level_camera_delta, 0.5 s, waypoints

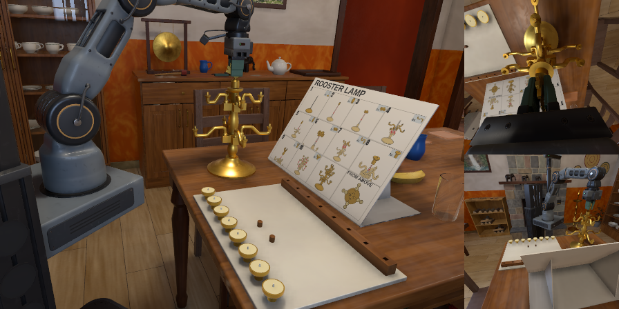R 16 115 1066, 0 100 1, -32 -1 95, 11. Base. Camera 1211, 1 35 94, 100 -4 0

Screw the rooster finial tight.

R500499500500623501489
